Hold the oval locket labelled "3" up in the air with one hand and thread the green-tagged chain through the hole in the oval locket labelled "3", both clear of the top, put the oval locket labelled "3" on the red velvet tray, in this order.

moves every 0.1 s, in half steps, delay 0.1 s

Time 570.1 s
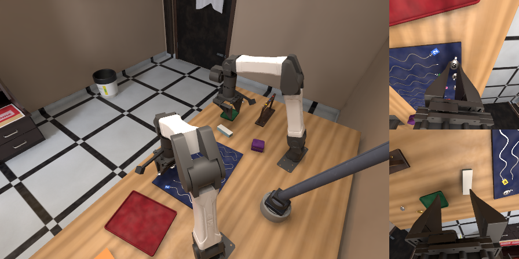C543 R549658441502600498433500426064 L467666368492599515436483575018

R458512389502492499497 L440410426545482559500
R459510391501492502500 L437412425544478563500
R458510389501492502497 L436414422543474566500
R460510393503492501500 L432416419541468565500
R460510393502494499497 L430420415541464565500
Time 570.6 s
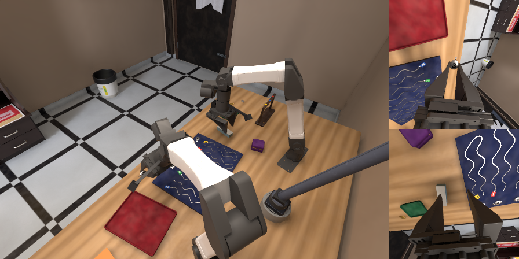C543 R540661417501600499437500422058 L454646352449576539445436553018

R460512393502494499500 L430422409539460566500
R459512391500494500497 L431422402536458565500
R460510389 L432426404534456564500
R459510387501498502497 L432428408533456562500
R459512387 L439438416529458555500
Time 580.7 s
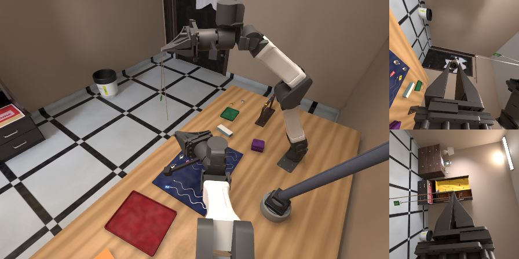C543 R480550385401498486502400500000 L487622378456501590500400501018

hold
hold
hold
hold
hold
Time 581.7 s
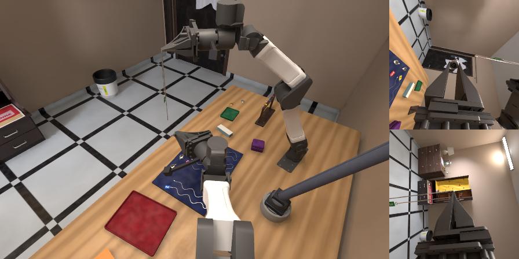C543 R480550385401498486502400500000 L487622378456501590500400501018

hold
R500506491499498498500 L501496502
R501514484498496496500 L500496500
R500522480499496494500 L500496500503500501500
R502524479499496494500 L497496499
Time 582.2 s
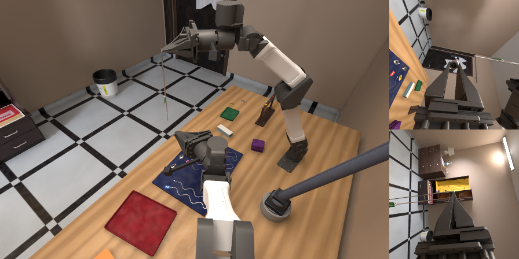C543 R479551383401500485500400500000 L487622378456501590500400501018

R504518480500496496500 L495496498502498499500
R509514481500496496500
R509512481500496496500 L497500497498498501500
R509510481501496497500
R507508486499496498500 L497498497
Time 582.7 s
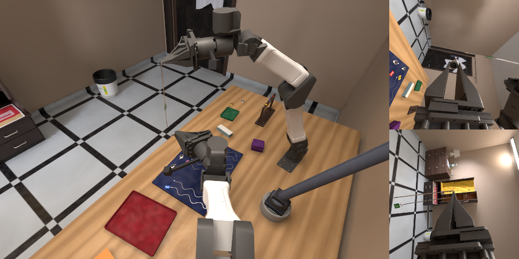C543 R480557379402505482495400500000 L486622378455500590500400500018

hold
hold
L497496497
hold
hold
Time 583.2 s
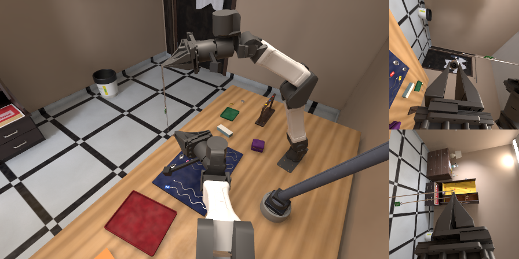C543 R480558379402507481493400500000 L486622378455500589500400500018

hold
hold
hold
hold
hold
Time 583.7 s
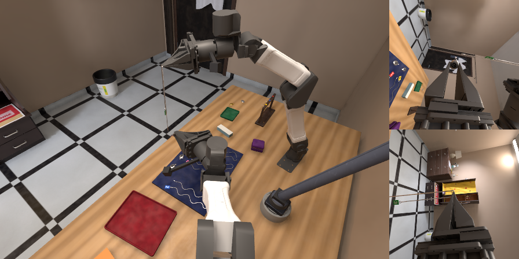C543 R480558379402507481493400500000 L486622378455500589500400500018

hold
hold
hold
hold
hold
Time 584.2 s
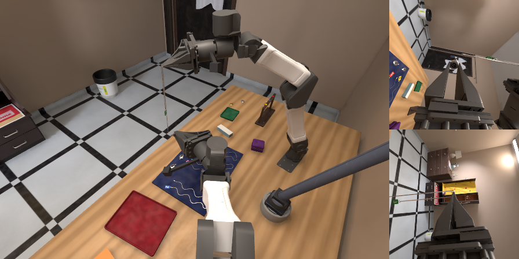C543 R480558379402507481493400500000 L486622378455500589500400500018

hold
hold
hold
hold
hold
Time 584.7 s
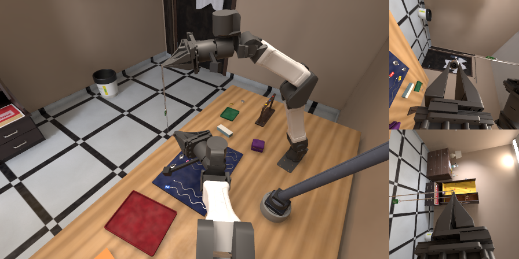C543 R480558379402507481493400500000 L486622378455500589500400500018

hold
hold
hold
hold
hold
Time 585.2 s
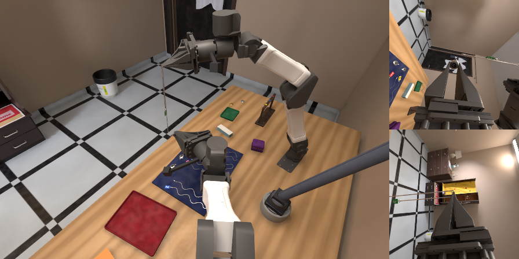C543 R480558379402507481493400500000 L486622378455500589500400500018

R505494496
hold
hold
hold
hold
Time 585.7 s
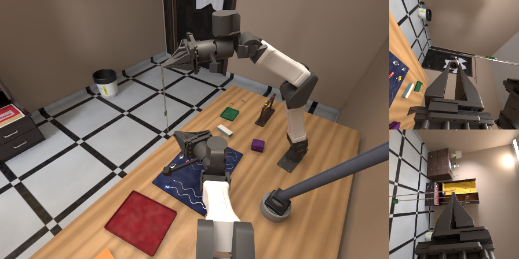C543 R480558379402507481493400500000 L486622378455500589500400500018

R506492493 L496498500500498500500
R505494491500498500500 L493498499
R505494491 L493500499500498500500
R506494493 L493500499500496500500
R504498494 L495500498
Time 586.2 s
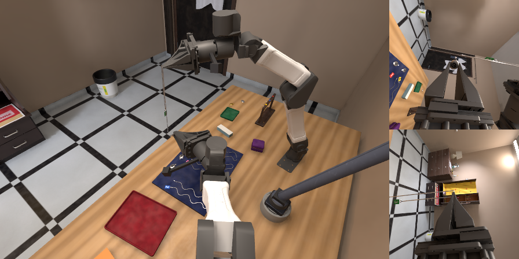C543 R480558377402507480493400500000 L485622378454500589500400500018

R502502495 L492498497
R502502495500498500500
R504500494500498500500 L494498496502496499500
hold
R503496497500500500500
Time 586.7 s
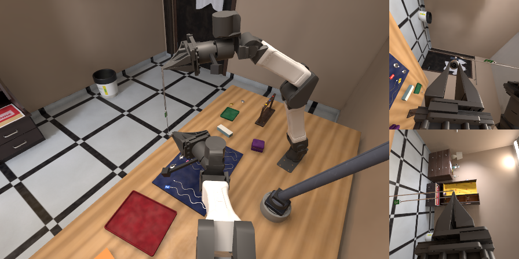C543 R480559376402508480492400500000 L484622377453500588500400500018

R504496498 L497498499
L498498501500500500500
hold
hold
hold
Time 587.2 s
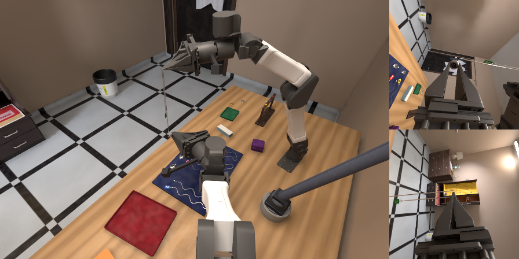C543 R480559377402508480492400500000 L484622377452500588500400500018

hold
hold
hold
hold
hold
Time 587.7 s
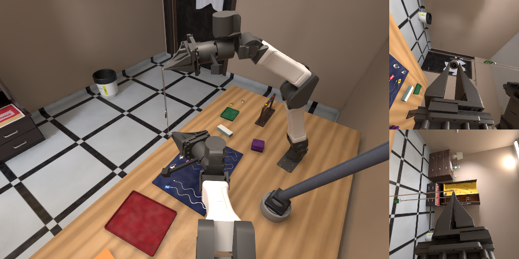C543 R480559377402508480492400500000 L484622377452500588500400500018

hold
hold
hold
hold
hold
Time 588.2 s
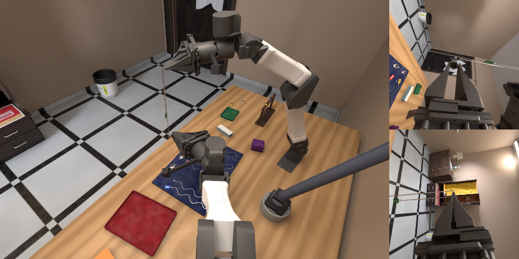C543 R480559377402508480492400500000 L484622377452500588500400500018

hold
hold
hold
hold
hold
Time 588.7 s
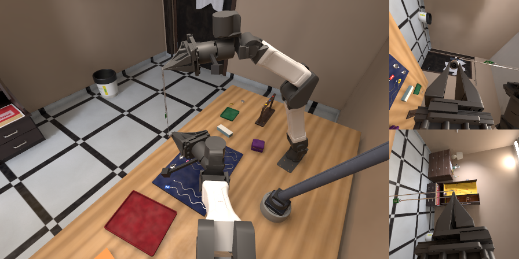C543 R480559377402508480492400500000 L484622377452500588500400500018

hold
hold
L497498499
L497496499
L497496499
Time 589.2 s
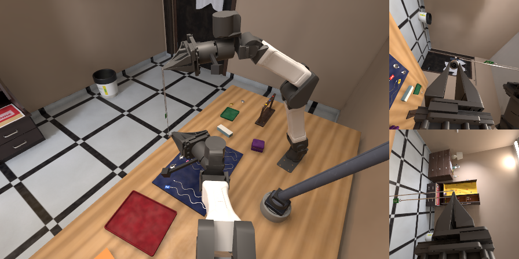C543 R480559377402508480492400500000 L483622377452500588500400500018

L497496499
hold
hold
hold
hold
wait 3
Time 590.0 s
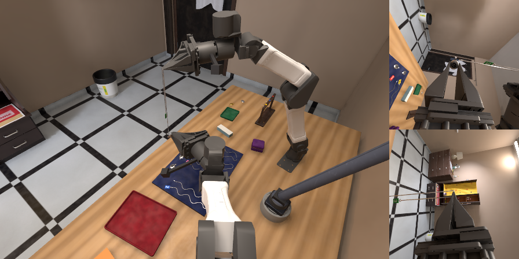C543 R480559377402508480492400500000 L483622377452501588500400501018

R504504498500500496500
R506514499501500493500
R508518498500500491500
R507522497499498489500
R506522499501500488500
R508520494500500491500
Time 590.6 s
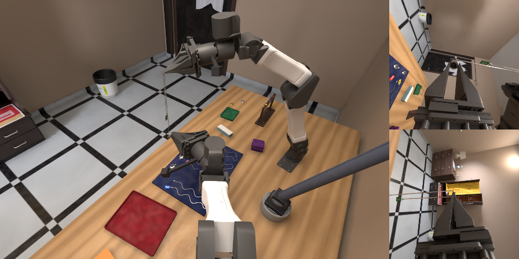C543 R481562377403514480486401499000 L483622377452501588500400501018

R506510499499500494500
hold
hold
hold
hold
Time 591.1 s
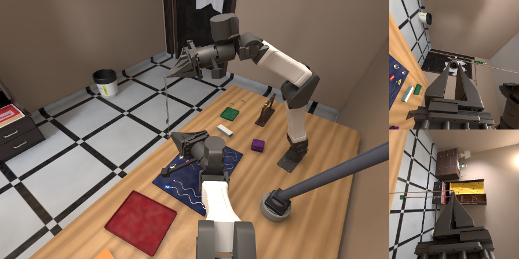C543 R481565376404517480482402499000 L483622377452501588500400501018

hold
R504496498500500500500
hold
hold
hold
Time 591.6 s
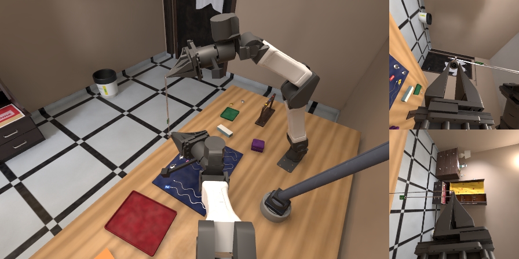C543 R482565376404518480482402499000 L483622377452501588500400501018

hold
hold
hold
hold
hold
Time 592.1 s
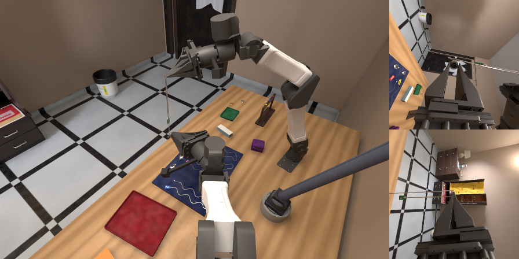C543 R482565376404518480482402499000 L483622377452501588500400501018

hold
hold
hold
hold
hold
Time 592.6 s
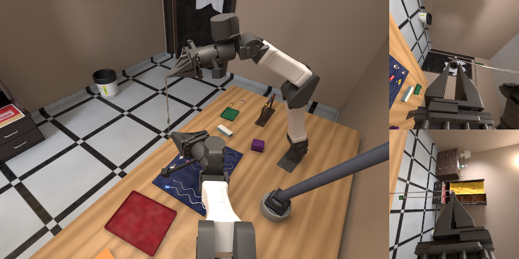C543 R482565376404518480482402499000 L483622377452501588500400501018

hold
hold
hold
hold
hold
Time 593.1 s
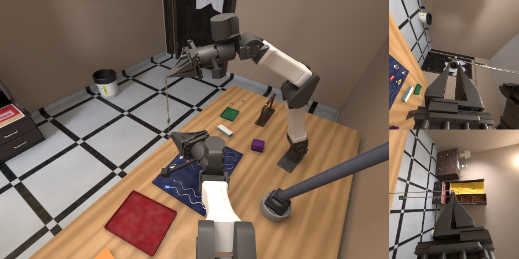C543 R482565376404518480482402499000 L483622377452501588500400501018

hold
hold
hold
hold
hold
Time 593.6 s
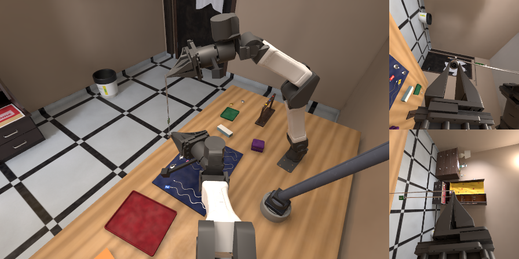C543 R482565376404518480482402499000 L483622377452501588500400501018

hold
R502498499
R502500499
R500504496
R500512496502500499500
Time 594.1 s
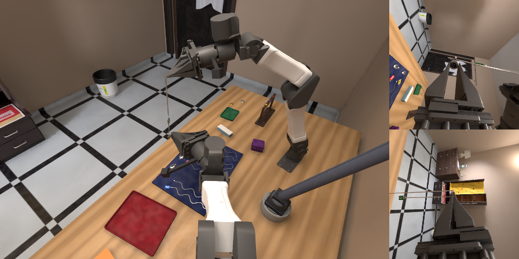C543 R482565376404517480482402499000 L483622377452501588500400501018

R499522498
R501534497504500498500
R502548499504500494500
R503560501507498490500
R502570499506498484500
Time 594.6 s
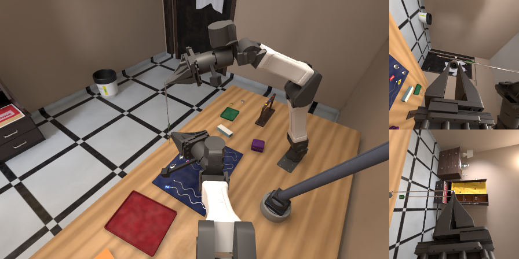C543 R481573376404522480479402497000 L483622377452501588500400501018

R503574497508498479500
R504574500507500473500
R505574502509500467500
R501580502509500463500
R494586501509500461500
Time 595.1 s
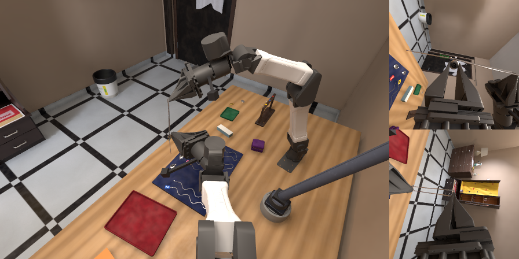C543 R482588376410540481461408492000 L483622377452501588500400501018

R491586500509502461500
R487582500507502462500
R483574501507502466500
R481566502507500473500
R482560504504500480500
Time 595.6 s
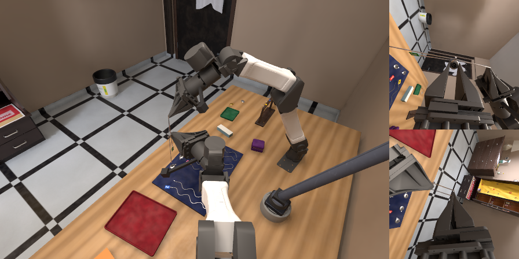C543 R479604377423562485439422488000 L483622377452501588500400501018

R486556502
R489542501503500492500
R491522500
R495514504501502497500
hold
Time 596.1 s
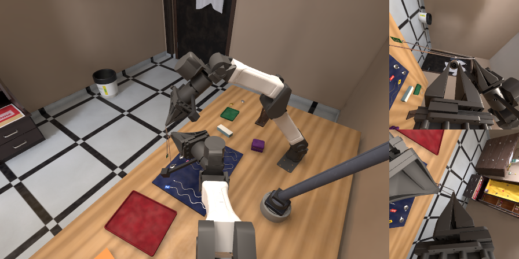C543 R476613377428568486434426487000 L483622377452501588500400501018

hold
R498502501
hold
hold
hold
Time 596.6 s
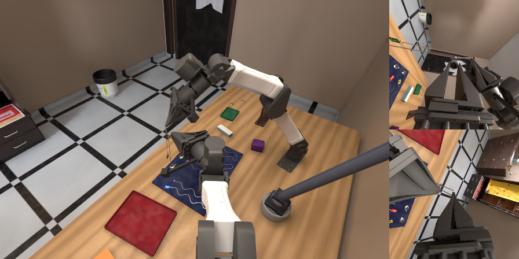C543 R476613378428568486433427487000 L483622377452501588500400501018

hold
hold
hold
R498504501500500500527
hold
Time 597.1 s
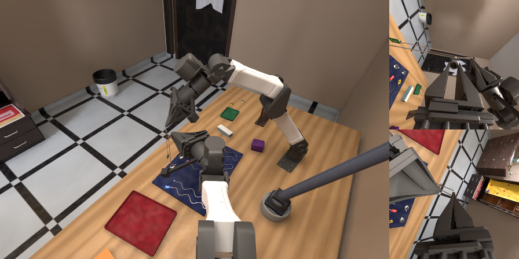C543 R476613378428568486433427487000 L483622377452501588500400501018

hold
R500500500
R501496502
R504490500
R512484501
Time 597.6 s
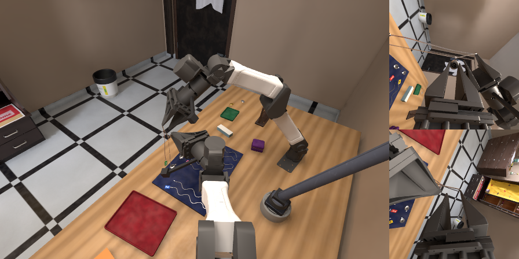C543 R476614378428568486433427487027 L483622377452501588500400501018

R525474506500500500503
R545464506501500502507
R570460508
R594464514501500502505
R616474522
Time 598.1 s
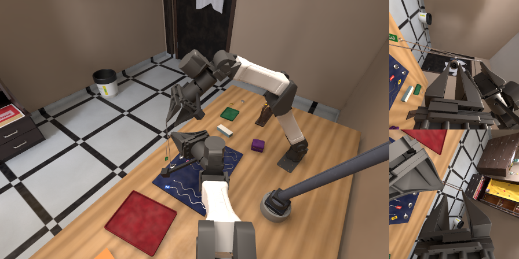C543 R484609379429569486432428487039 L483622377452501588500400501018

R624492525499500503505
R617506521
R598514517
R573514511
R547508507
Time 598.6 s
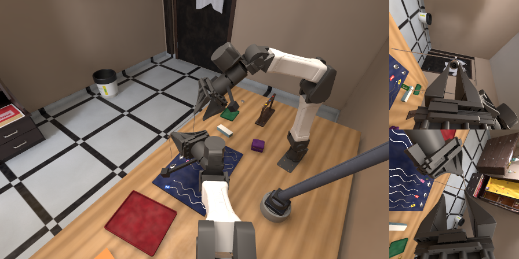C543 R508608383428568486433427487044 L483622377452501588500400501018

R526500504
hold
hold
hold
hold
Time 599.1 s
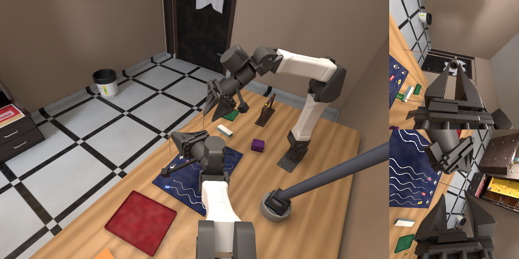C543 R512609384429569486432427487044 L483622377452501588500400501018

hold
hold
hold
hold
hold
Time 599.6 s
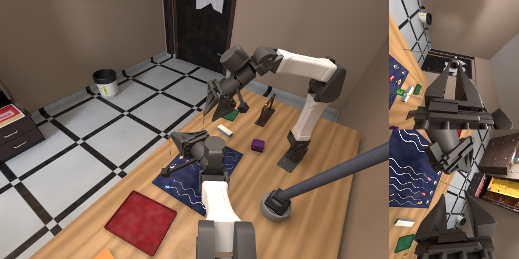C543 R512609384429569486432427487044 L483622377452501588500400501018

hold
hold
hold
hold
hold
